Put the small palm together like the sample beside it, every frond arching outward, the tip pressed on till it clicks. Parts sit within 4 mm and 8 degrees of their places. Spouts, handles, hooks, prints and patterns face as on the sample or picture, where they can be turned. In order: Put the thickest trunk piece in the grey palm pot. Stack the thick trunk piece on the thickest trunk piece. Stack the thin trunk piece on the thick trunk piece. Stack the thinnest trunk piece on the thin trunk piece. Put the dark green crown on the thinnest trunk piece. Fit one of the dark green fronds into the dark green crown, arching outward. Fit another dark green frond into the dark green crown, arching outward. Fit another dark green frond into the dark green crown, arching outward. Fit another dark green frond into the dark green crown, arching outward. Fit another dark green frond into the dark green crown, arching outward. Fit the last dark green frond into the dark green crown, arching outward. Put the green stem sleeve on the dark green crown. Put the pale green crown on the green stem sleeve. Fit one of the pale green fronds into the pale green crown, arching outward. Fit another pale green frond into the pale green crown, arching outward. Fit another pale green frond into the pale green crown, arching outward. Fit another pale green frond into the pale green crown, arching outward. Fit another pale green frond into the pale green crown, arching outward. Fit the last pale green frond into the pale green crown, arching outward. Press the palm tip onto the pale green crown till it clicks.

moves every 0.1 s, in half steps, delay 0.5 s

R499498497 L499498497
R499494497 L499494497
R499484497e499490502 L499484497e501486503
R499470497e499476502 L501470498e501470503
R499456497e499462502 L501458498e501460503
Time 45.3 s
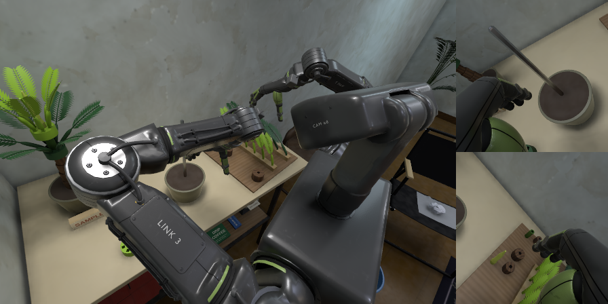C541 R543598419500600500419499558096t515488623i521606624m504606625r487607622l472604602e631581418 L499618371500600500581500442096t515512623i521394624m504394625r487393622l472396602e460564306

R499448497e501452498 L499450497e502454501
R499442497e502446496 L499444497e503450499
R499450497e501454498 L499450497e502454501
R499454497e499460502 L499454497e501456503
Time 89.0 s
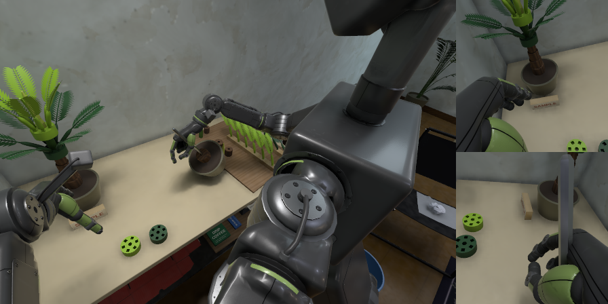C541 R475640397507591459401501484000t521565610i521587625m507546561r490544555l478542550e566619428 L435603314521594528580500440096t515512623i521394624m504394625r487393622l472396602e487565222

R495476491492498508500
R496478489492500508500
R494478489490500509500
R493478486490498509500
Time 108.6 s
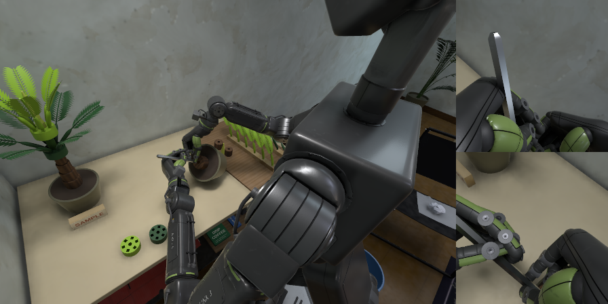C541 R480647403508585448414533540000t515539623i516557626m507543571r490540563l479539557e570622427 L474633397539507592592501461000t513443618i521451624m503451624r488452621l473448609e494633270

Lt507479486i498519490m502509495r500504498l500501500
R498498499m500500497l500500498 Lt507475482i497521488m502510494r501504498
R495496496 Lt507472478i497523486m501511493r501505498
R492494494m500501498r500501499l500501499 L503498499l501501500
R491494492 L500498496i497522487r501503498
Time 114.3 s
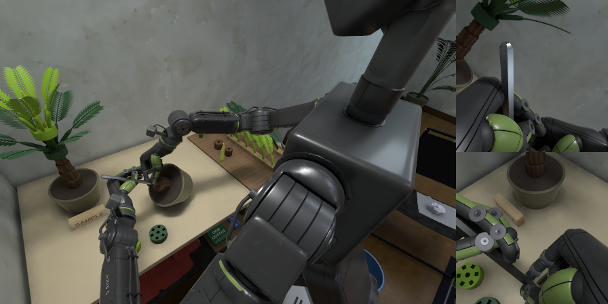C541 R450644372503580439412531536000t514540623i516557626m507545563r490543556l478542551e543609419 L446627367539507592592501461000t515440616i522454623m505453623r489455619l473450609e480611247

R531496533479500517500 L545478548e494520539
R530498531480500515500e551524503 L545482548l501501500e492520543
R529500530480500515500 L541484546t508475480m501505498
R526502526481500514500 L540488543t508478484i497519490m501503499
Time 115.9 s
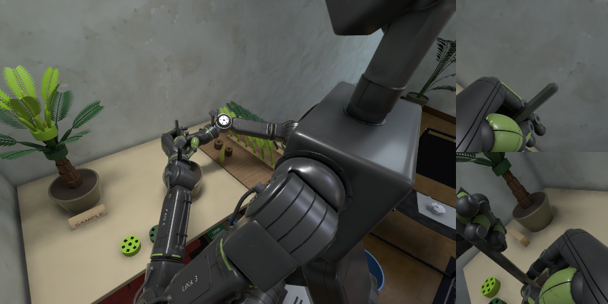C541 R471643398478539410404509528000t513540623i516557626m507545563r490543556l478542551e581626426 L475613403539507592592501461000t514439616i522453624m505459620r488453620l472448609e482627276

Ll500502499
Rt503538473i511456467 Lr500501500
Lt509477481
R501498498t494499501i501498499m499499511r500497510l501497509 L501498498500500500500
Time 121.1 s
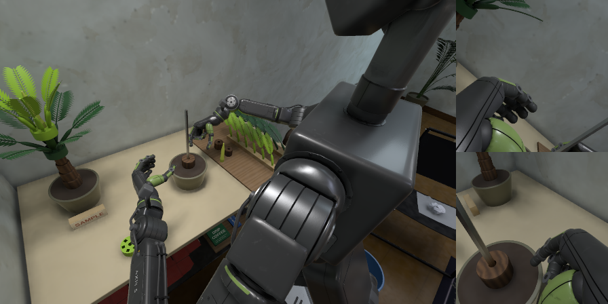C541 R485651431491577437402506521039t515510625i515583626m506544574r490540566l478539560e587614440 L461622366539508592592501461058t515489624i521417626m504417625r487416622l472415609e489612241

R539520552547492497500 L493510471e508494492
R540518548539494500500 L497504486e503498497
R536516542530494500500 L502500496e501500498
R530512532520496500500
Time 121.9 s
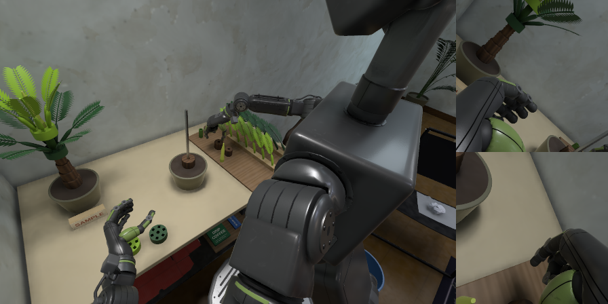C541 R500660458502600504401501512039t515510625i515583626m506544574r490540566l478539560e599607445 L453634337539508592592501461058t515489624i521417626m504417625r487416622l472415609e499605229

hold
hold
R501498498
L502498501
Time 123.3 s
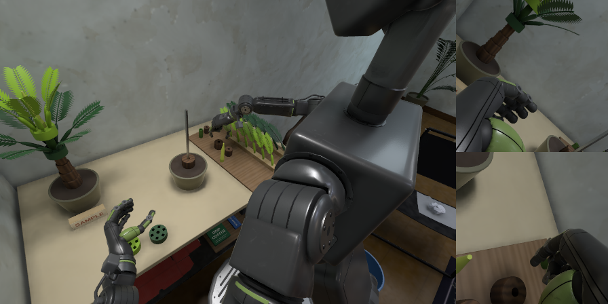C541 R505662464502599517400501509039t515510625i515583626m506544574r490540566l478539560e603606445 L453634337539508592592501461058t515489624i521417626m504417625r487416622l472415609e499605229

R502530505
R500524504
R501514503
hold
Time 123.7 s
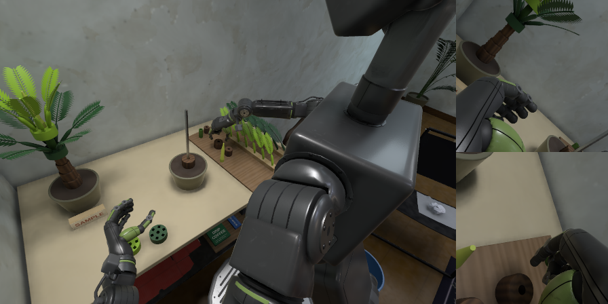C541 R505668466502599517400500509039t515510625i515583626m506544574r490540566l478539560e602608444 L453634337539508592592501461058t515489624i521417626m504417625r487416622l472415609e499605229

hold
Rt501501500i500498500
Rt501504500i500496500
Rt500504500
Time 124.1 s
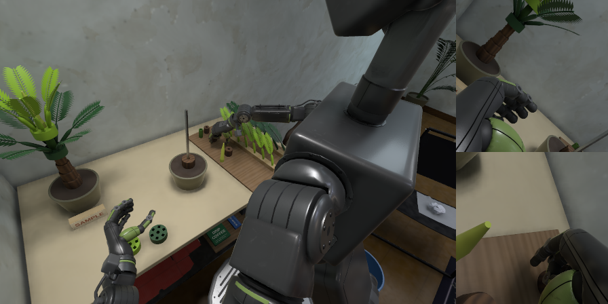C541 R505675467501598517400500509039t515510625i515583626m506544574r490540566l478539560e601610443 L453634337539508592592501461058t515489624i521417626m504417625r487416622l472415609e499605229

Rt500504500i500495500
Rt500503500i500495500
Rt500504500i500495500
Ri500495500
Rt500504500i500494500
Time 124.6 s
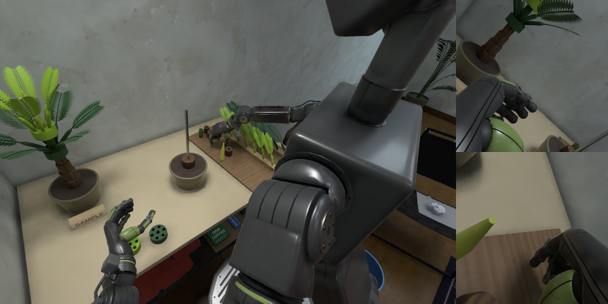C541 R505676467501598517400500509036t515512625i515581626m506544574r490540566l478539560e600611442 L453634337539508592592501461058t515489624i521417626m504417625r487416622l472415609e499605229

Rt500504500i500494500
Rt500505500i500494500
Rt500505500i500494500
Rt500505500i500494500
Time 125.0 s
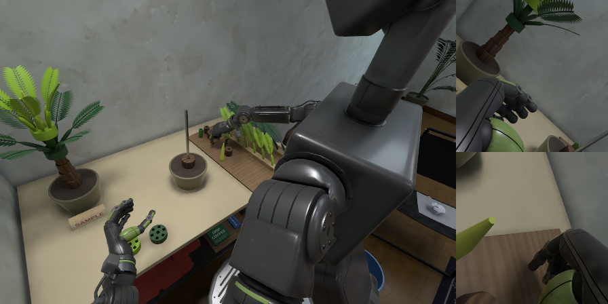C541 R505676467501598517400500509029t515516625i515575626m506544574r490540566l478539560e600611442 L453634337539508592592501461058t515489624i521417626m504417625r487416622l472415609e499605229

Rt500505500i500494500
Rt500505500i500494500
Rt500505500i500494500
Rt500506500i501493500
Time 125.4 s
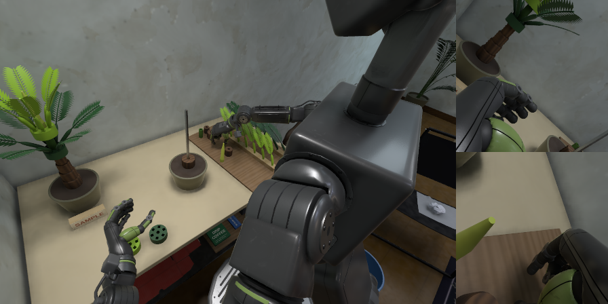C541 R505676467501598517400500509020t515521625i516569626m506544574r490540566l478539560e600611442 L453634337539508592592501461058t515489624i521417626m504417625r487416622l472415609e499605229

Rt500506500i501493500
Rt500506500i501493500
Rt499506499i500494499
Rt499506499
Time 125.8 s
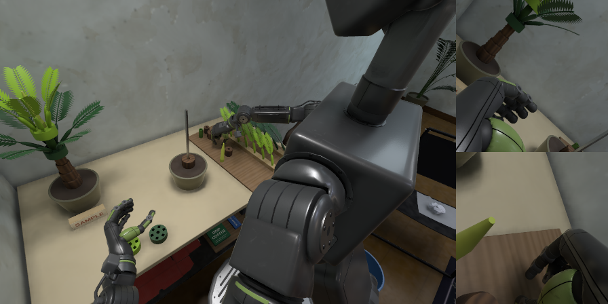C541 R505676467501598517400500509011t515526625i516562626m506544574r490540566l478539560e600611442 L453634337539508592592501461058t515489624i521417626m504417625r487416622l472415609e499605229

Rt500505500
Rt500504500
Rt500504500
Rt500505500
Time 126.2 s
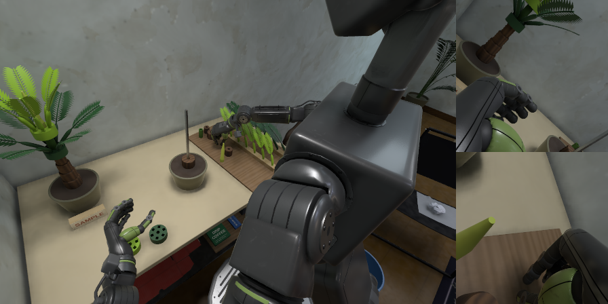C541 R505676467501598517400500509001t515533625i517554626m506544574r490540566l478539560e600611442 L453634337539508592592501461058t515489624i521417626m504417625r487416622l472415609e499605229

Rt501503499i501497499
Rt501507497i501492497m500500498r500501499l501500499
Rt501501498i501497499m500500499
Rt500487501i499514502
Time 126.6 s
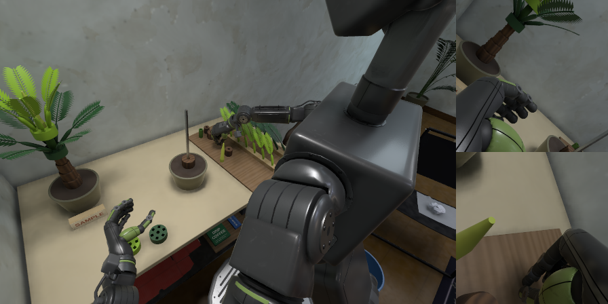C541 R505676467501598517400500509000t515538625i517551625m506544574r490540566l478539560e600611442 L453634337539508592592501461058t515489624i521417626m504417625r487416622l472415609e499605229

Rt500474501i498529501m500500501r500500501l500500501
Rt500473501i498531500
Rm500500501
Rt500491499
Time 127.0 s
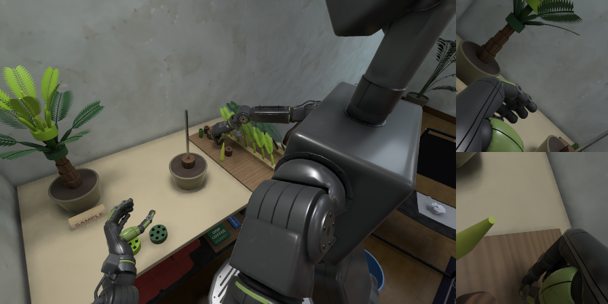C541 R505676467501598517400500509000t515540624i517551625m506544573r490540565l479540559e600611442 L453634337539508592592501461058t515489624i521417626m504417625r487416622l472415609e499605229

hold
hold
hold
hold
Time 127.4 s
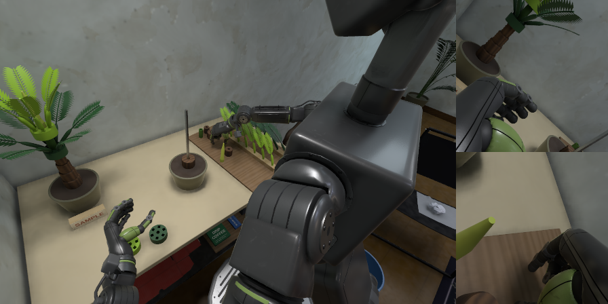C541 R505676467501598517400500509030t515516625i515578626m506544574r490540566l479540560e600611442 L453634337539508592592501461058t515489624i521417626m504417625r487416622l472415609e499605229

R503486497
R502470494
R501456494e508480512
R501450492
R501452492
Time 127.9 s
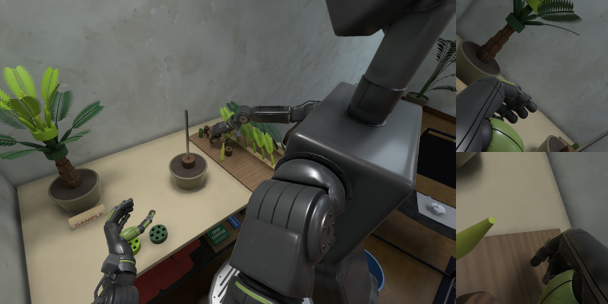C541 R505676467501598517400500509038t515510624i515583626m506544574r490540566l479540560e600611442 L453634337539508592592501461058t515489624i521417626m504417625r487416622l472415609e499605229

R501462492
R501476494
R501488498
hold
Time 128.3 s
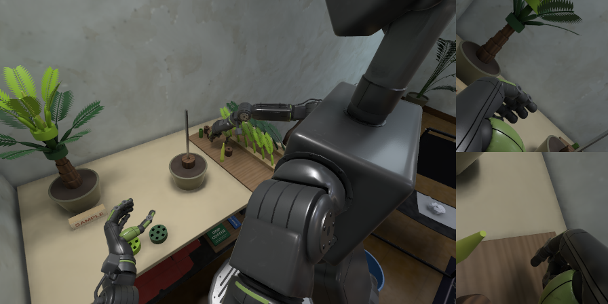C541 R505671466501598517400500509038t515510624i515583626m506544574r490540566l479540560e602608444 L453634337539508592592501461058t515489624i521417626m504417625r487416622l472415609e499605229

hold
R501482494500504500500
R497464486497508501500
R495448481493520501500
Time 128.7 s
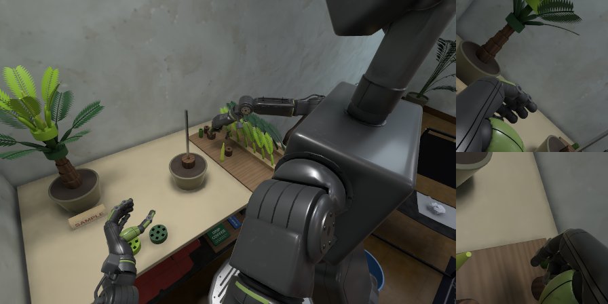C541 R505663465501598517400500509038t515510624i515583626m506544574r490540566l479540560e603606445 L453634337539508592592501461058t515489624i521417626m504417625r487416622l472415609e499605229

R492440479488532502500
R488434477488542503500
R487434479485546504500
R484436482484548506500
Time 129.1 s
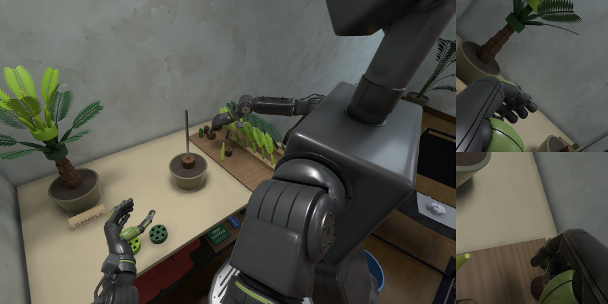C541 R505661464502598517401500510038t515510624i515583626m506544574r490540566l479540560e603605446 L453634337539508592592501461058t515489624i521417626m504417625r487416622l472415609e499605229

R482438486486550507500
R480440485487552510500
R477440488487550510500
R474442491488550512500
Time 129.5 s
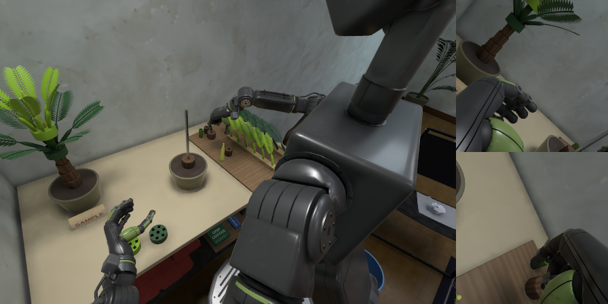C541 R503649460503600509405499532038t515510624i515583626m506544574r490540566l479540560e601605446 L453634337539508592592501461058t515489624i521417626m504417625r487416622l472415609e499605229

R472446494490550513500
R464450502492550514500
R458458510494550515500
R459478519494550515500e441496485
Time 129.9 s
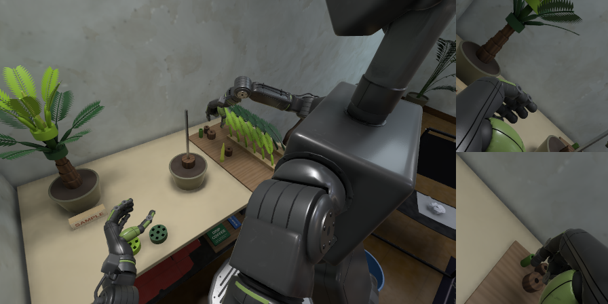C541 R499635456497600498424499565038t515510624i515583626m506544574r490540566l479540560e593607445 L453634337539508592592501461058t515489624i521417626m504417625r487416622l472415609e499605229

R463500530495550515500
R474522535497550516500
R484538537499550517500
R498548534501550518500
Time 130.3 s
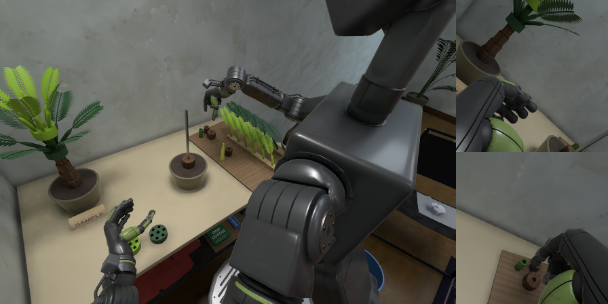C541 R493625455487599493450500587038t515510624i515583626m506544574r490540566l479540560e580608443 L453634337539508592592501461058t515489624i521417626m504417625r487416622l472415609e499605229

R507554529504550517500
R513556525504550517500
R518556523506552516500e496526474
R522556520508550517500
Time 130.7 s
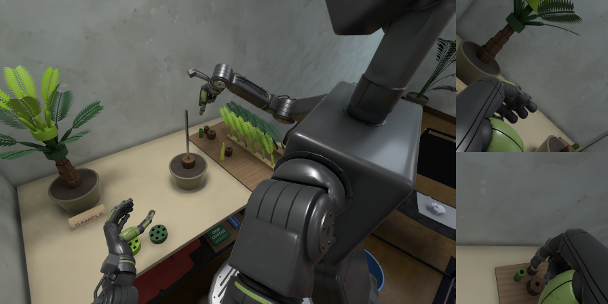C541 R483622460474596496486500599038t515510624i515583626m506544574r490540566l479540560e569608439 L453635337539508592592501461058t515489624i521417626m504417625r487416622l472415609e499605229

R524556519509550515500
R527554518509550515500
R529554515510550513500
R532556512512550512500
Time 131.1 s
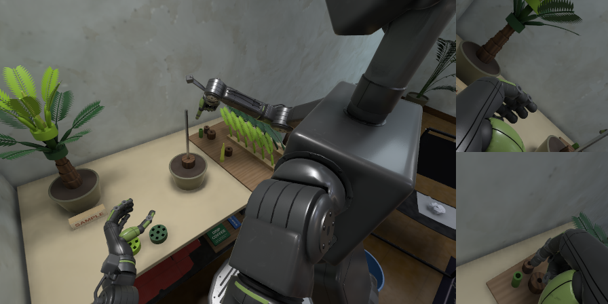C541 R482635468461592511529500596038t515510624i515583626m506544574r490540566l479540560e567615433 L453634337539508592592501461058t515489624i521417626m504417625r487416622l472415609e499605229

R535556511513550510500
R536554511511542509500
R537550510508532506500e493506486
R534540508506520502500
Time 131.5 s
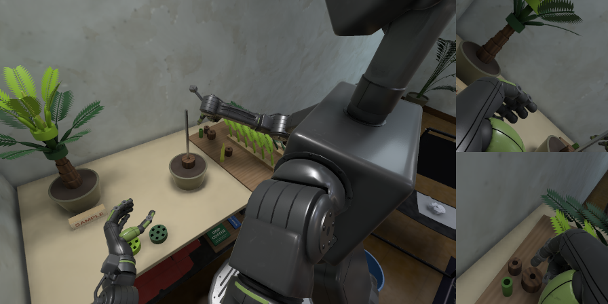C541 R487647473460585533563500578038t515510624i515583626m506544574r490540566l479540560e565620426 L453634337539508592592501461058t515489624i521417626m504417625r487416622l472415609e499605229

R524526506504512502500
R512512503
R504502500
hold
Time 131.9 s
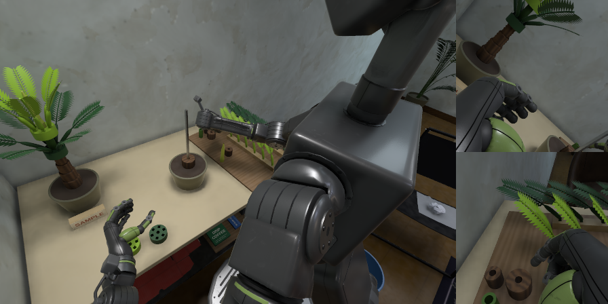C541 R494660476468579553586500551038t515510624i515583626m506544574r490540566l479540560e561624419 L453635337539508592592501461058t515489624i521417626m504417625r487416622l472415609e499605229

hold
hold
hold
R504498502
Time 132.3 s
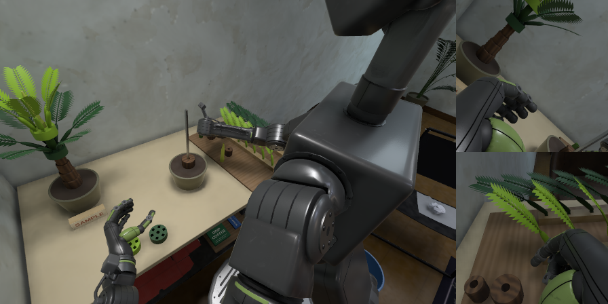C541 R500666478474576559591500542038t515510624i515583626m506544574r490540566l479540560e561625418 L453634337539508592592501461058t515489624i521417626m504417625r487416622l472415609e499605229

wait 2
R502500501
hold
R502498501
R500502504
R497510512
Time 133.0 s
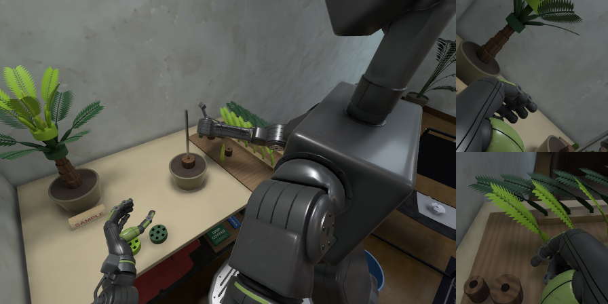C541 R500666478473577558591500542038t515510624i515583626m506544574r490540566l479540560e561625418 L453635337539508592592501461058t515489624i521417626m504417625r487416622l472415609e499605229

R493518517499500502500
R491522520
R492524523
R492524523
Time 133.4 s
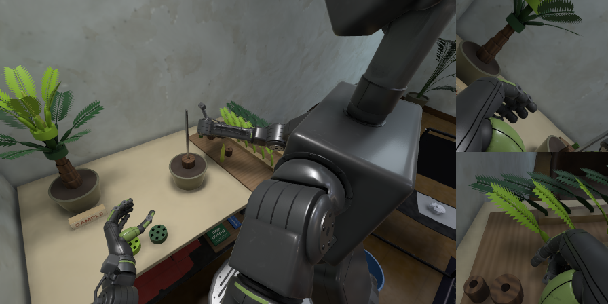C541 R500666478473577558591500542038t515510624i515583626m506544574r490540566l479540560e561625418 L453635337539508592592501461058t515489624i521417626m504417625r487416622l472415609e499605229

R492522518
R495518515
R498510510
R500502504
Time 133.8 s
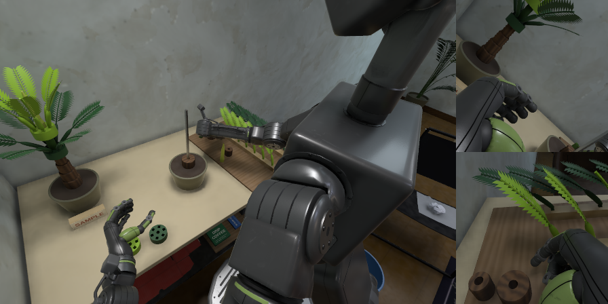C541 R498671482473577558591500542038t515510624i515583626m506544574r490540566l479540560e558623418 L453635337539508592592501461058t515489624i521417626m504417625r487416622l472415609e499605229

hold
hold
hold
Rt500506500i500495500
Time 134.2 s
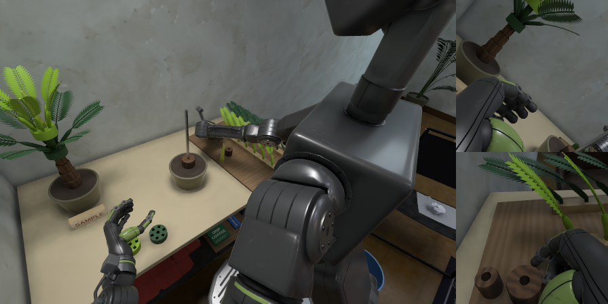C541 R496676486473577558591500542038t515510624i515583626m506544574r490540566l479540560e552619417 L453635337539508592592501461058t515489624i521417626m504417625r487416622l472415609e499605229

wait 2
Rt500504500i500495500
Rt500503500i500495500
Rt500503500i500494500
Rt500504500i500494500
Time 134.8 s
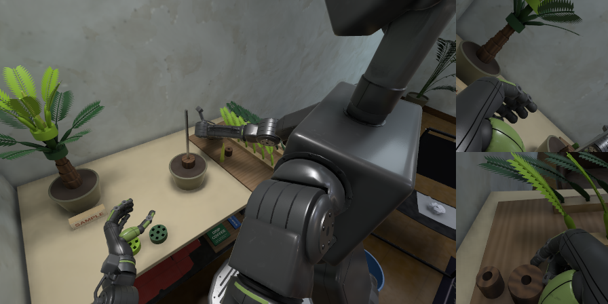C541 R496676486473577558591500542037t515511624i515583626m506544574r490540566l479540560e551619417 L453635337539508592592501461058t515489624i521417626m504417625r487416622l472415609e499605229

Rt500504500i500499500
Ri501495499l500500499
Rt501509499i501490498m500500497r500500497l500500498
Rt501514497i502484496l501500497
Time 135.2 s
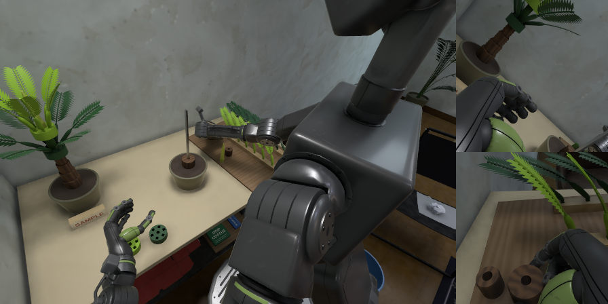C541 R496676486473577558591500542028t515517624i515576626m506544574r490540566l479540560e551619417 L453635337539508592592501461058t515489624i521417626m504417625r487416622l472415609e499605229

Ri501486497m500500497r500500497
Rt501515497i501485497m500500497r500500497l501501498
Rm500500497r500500497l500500498
Rm500500497l500500498
R502496501t501515497m500500497r500500497l500500498
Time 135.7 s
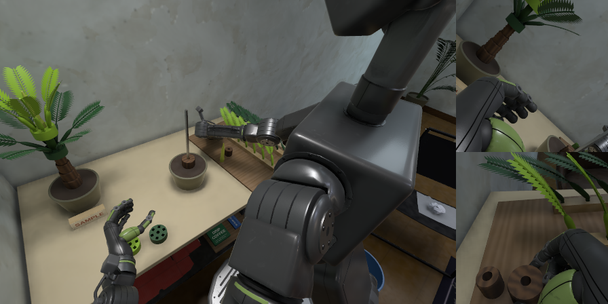C541 R496676486473577558591500542025t515519625i515573625m506544574r490540565l479540559e551619417 L453635337539508592592501461058t515489624i521417626m504417625r487416622l472415609e499605229

R502486501
R502472496m500500497r500501497l500501498
R502464481
R498458464500496500500i503485497m500500497l500501498
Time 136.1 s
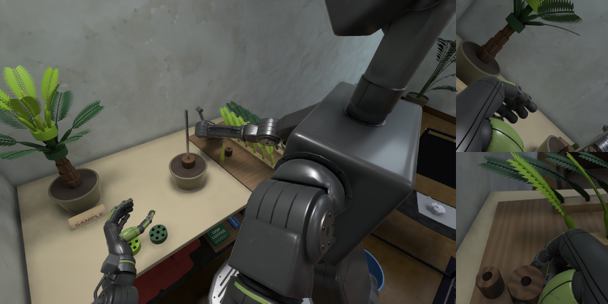C541 R496676486473577558591500542024t515519624i514572625m506544569r490540562l479540556e551619417 L453635337539508592592501461058t515489624i521417626m504417625r487416622l472415609e499605229

R494446447500486500500
R491438435500472500500m500501498r500501499l500501498e554528506
R490440439500460500500e561522516
R488444447502450501500
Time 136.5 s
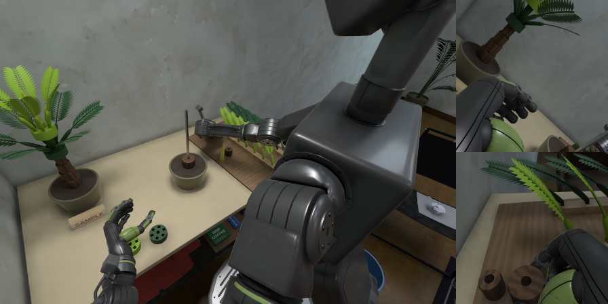C541 R496674486473577558591500542024t515519624i514572625m506544567r490540559l479540554e553619418 L453635337539508592592501461058t515489624i521417626m504417625r487416622l472415609e499605229

R487450455500448500500r499501499
R487452460500446500500
R485450463499446502500
R484450462499448502500e544486534
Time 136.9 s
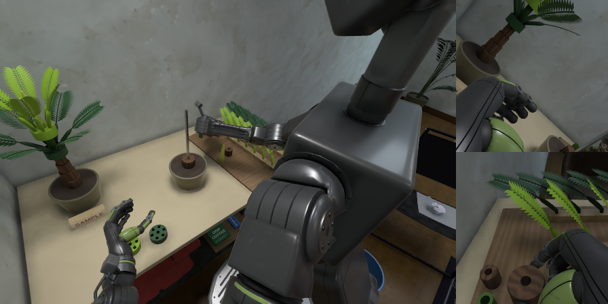C541 R494662475467577555586500552024t515519624i516572625m506544563r490541557l478541552e561625418 L453635337539508592592501461058t515489624i521417626m504417625r487416622l472415609e499605229

R483450464500448500500
R482448466502446501500
R481448468499446502500
R481448468499448502500e525470537
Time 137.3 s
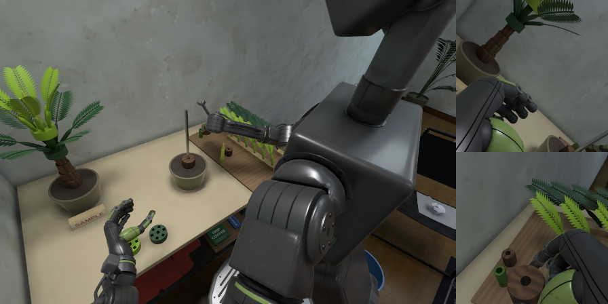C541 R490651464449577538560500580024t515519624i516572625m506545563r490542556l478542551e574627423 L453634337539508592592501461058t515489624i521417626m504417625r487416622l472415609e499605229

R479448469500448500500e520464539
R479448469500446500500
R476446470499446502500
R478448471500448500500
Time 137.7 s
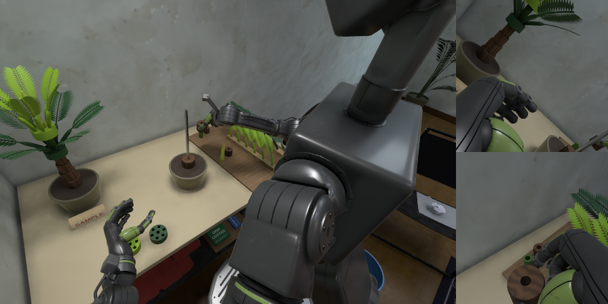C541 R485640455438577515524500597024t515519624i516572625m506545563r490542556l478542551e583624430 L453635337539508592592501461058t515489624i521417626m504417625r487416622l472415609e499605229

R478446471500448500500
R476446470499446502500
R476444470499446502500
R478446471500448500500
